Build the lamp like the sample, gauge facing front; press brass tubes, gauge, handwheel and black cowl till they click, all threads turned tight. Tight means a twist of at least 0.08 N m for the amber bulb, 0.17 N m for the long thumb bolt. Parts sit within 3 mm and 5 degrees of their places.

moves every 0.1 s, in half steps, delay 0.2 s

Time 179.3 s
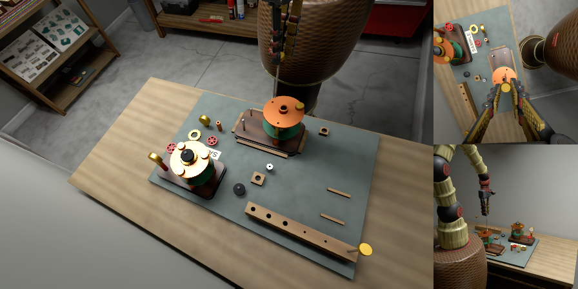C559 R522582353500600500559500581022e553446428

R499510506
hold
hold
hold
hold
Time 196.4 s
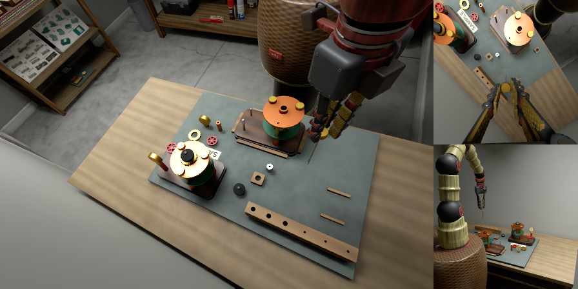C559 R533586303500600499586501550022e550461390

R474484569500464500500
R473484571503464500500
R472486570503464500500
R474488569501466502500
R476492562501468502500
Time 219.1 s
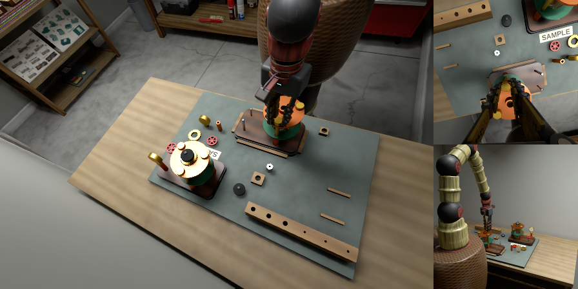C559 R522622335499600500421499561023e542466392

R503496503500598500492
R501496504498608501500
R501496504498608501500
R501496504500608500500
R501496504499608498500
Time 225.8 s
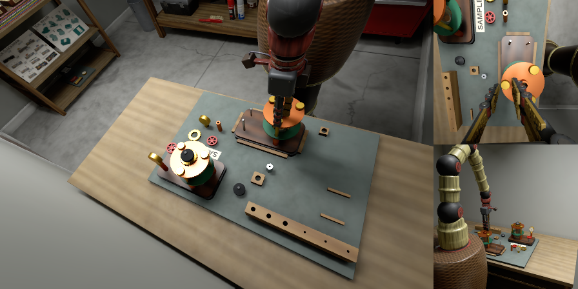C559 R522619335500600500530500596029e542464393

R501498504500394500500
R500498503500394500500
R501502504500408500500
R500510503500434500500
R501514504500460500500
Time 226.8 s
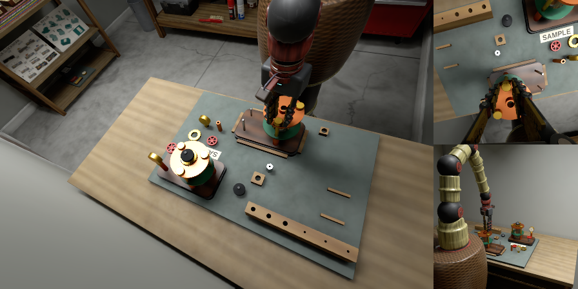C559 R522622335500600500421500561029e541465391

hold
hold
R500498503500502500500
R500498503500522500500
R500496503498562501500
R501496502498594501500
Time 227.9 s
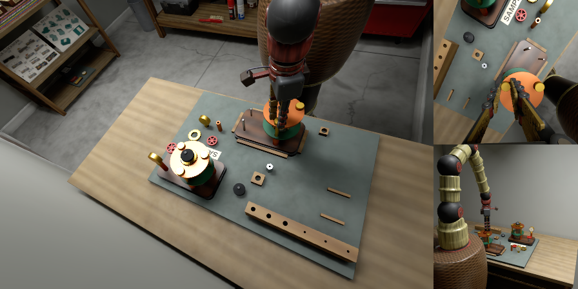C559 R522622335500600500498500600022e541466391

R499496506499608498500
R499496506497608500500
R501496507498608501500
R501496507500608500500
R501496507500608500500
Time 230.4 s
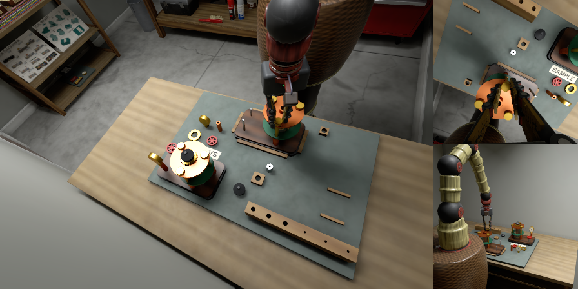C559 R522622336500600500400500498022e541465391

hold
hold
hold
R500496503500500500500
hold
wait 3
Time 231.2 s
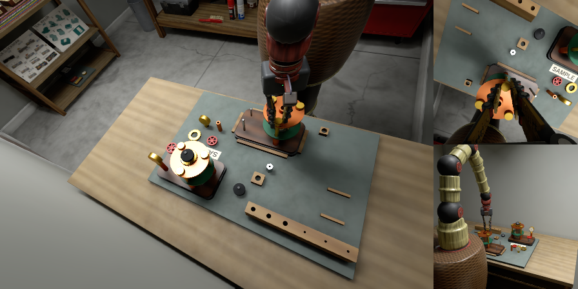C559 R522622336500600500400500498022e541466391

R500496503500500500510
R500496503500500500507
hold
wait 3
R501496504500474500500
R503494503500432500500
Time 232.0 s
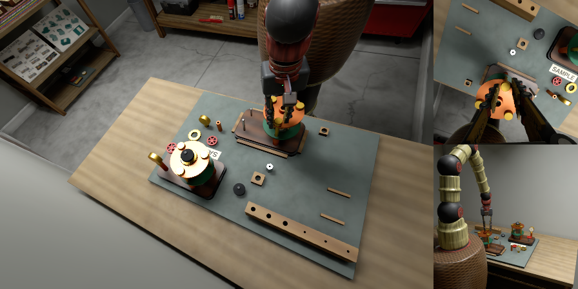C559 R521622336500600500400500498029e541465391

R503492503500402500500
R503492503500392500500
R500492503500392500500
R500492503500392500500
R500494503500392500500
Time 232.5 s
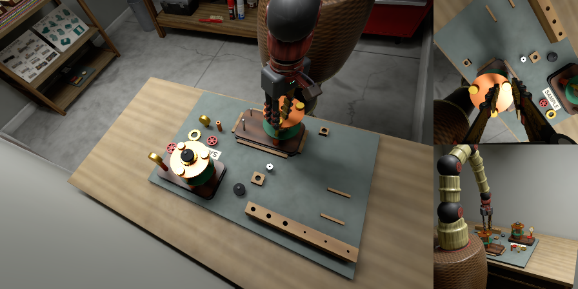C559 R522621336499600500420499440029e541465391

R500494503502392499500
R500492503502392499500
R498492501500392500500
R500492503500392500500
R500492503500392500500
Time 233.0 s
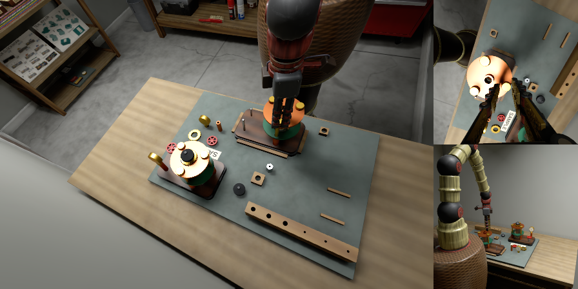C559 R522620335500600500507500400029e541464392

R500492503500392500500
R500494503500392500500
R501496502500392500500
R501496502500392500500
R500496503500392500500
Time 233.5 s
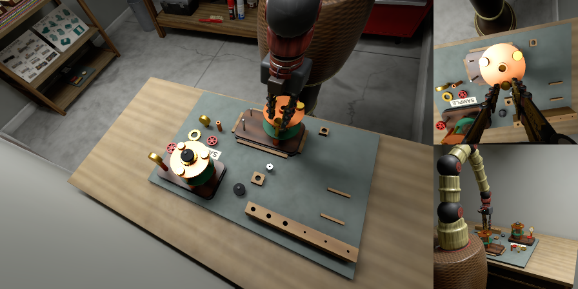C559 R522619335500600500588500452029e541464392

R500496503500394500500
R501498504500394500500
R503498503500392500500
R503496503500392500500
R500496503500392500500
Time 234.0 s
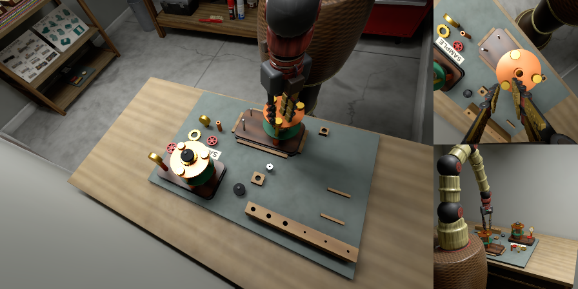C559 R522619335500600500588500548029e541463392

R500496503500392500500
R501498504500392500500
R501496504500392500500
R501496504500392500500
R500502503500416500500
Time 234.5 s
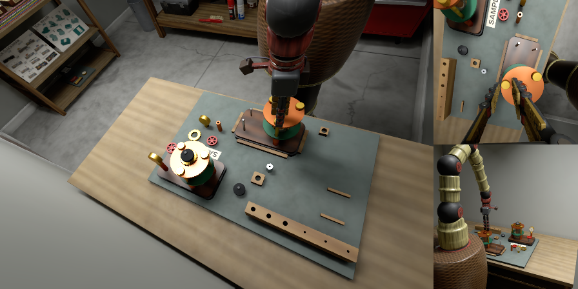C559 R522619335500600500507500600029e541463392

R500514503500458500500
R500516503
hold
R500498503
hold
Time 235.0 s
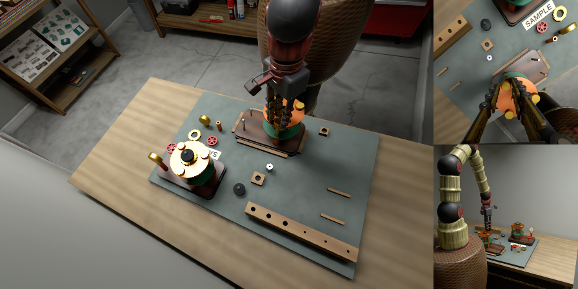C559 R522622335500600500450500587029e541465390

hold
R501496504498500501486
hold
R500496503500500500500
hold
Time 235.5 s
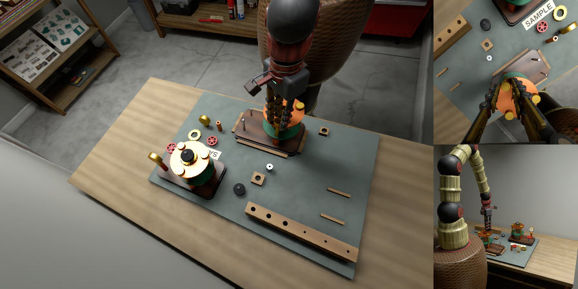C559 R522622336500600500451500587029e541465391

hold
hold
hold
hold
R500498503500524500500
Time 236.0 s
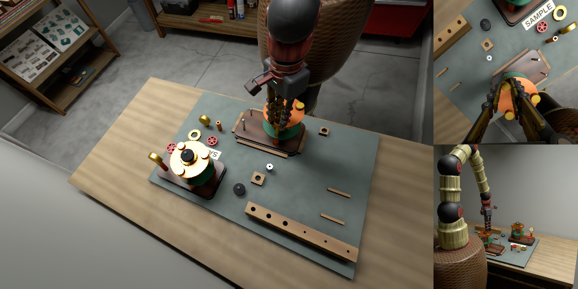C559 R522622336500600500451500587023e541465390

R500498503500568500500
R500498503500598500500
R500498503500608500500
R498498504498610501500
R498498504498610501500
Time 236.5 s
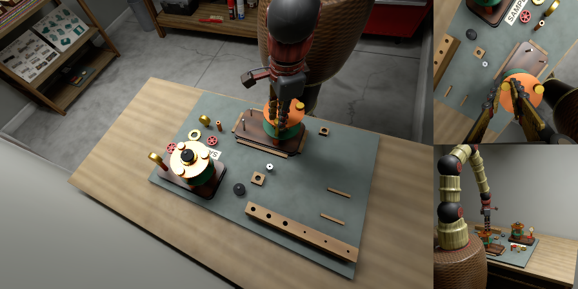C559 R522622335500600500491500600022e541465390

R499498506500610500500
R499498506500610500500
R499498506498610501500
R499498508498610501500
R499498508498610501500
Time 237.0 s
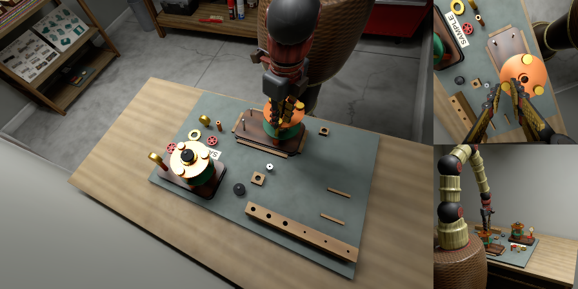C559 R522622335500600500580500560022e541465390

R502498509500610500500
R502498509500610500500
R502498509500610500500
R503498510500610500500
R505498509502610499500
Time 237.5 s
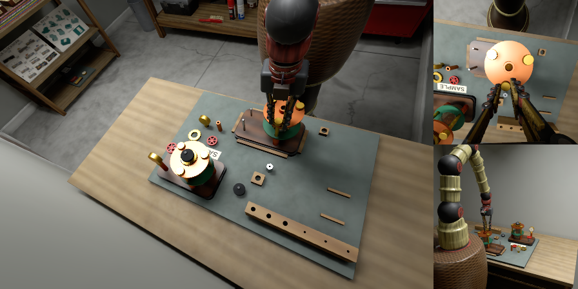C559 R521622335500600499593500464022e541465391

R505498509502610499500
R506498508500610497500
R506498508499610498500
R506498508499610498500
R507498505499610498500
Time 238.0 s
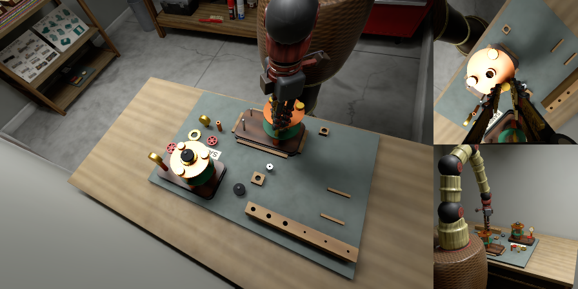C559 R521622335499600500518500402022e541465391

R507498505499610498500
R507498505499586498500
R505498503499544498500
R504498505499512498490
hold
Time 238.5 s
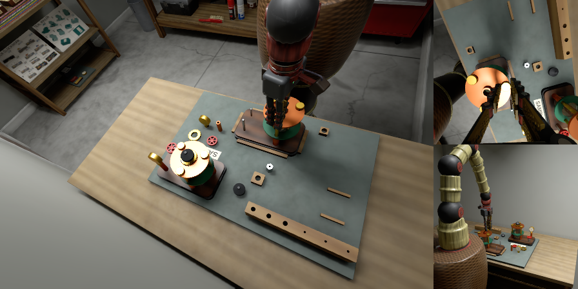C559 R521622336499600500431499428023e541465390

hold
hold
hold
hold
R504498505502522499500
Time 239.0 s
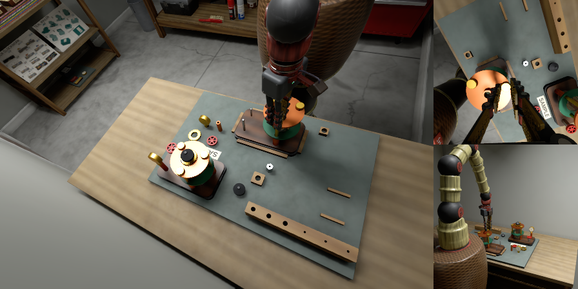C559 R521622335499600499427499432022e541465391

R504498505502540499500
R504498505500532500500
hold
hold
hold
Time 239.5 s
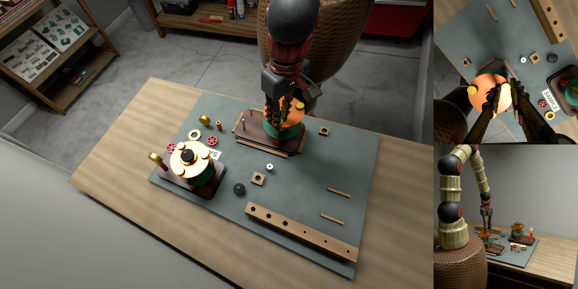C559 R522622335499600500415499447022e541465390

R500496503500500500500
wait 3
R500496503500500500510
R500496503500500500508
hold
hold
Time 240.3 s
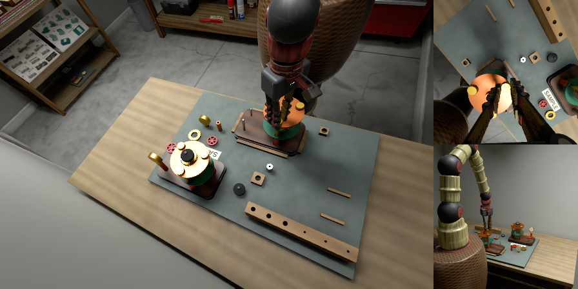C559 R522622335499600500415499448022e541465390

hold
hold
R501492504
R502478506
R502468509499494498500
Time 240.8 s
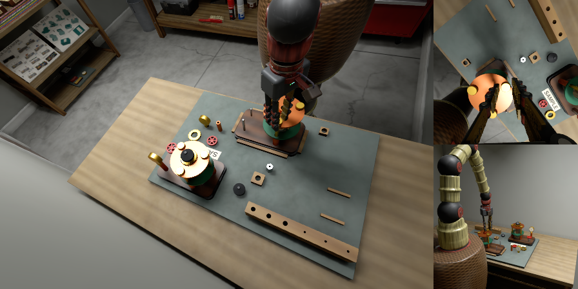C559 R522622335499600500415499448030e541465390

R500474518499480498500
R498484538502468499500
R495492563502464499500
R494496578500462500500
R494500583500462500500
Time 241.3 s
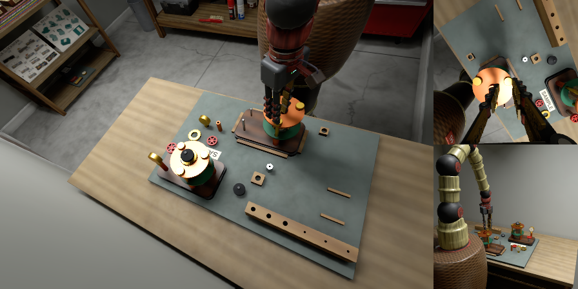C559 R522617339500600500422500437030e542461395

R495500566500454500500
R497502534501428502500
R498502507501406502500
R499502498503398500500
R500500500502398499500
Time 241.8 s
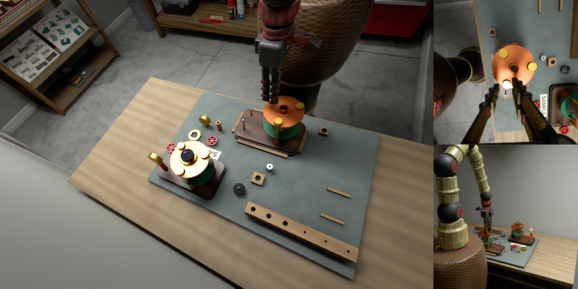C559 R520617356500600499459499409030e541458404

R500498503500398500500
R501498504500398500500
R501500504500398500500
R501500502500398500500
R500500500500396500500
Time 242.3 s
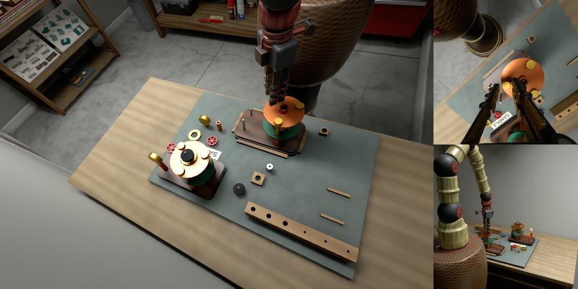C559 R520618355500600500550500413030e541458403

R501500502500396500500
R501498504500398500500
R501496504500398500500
R500496503500398500500
R500498503500398500500
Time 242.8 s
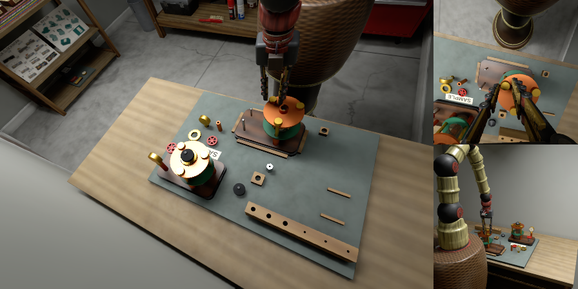C559 R520619355500600500600500490030e541459402

R503500503500396500500
R503502503500396500500
R501502504500398500500
R500502503500398500500
R501500504500398500500
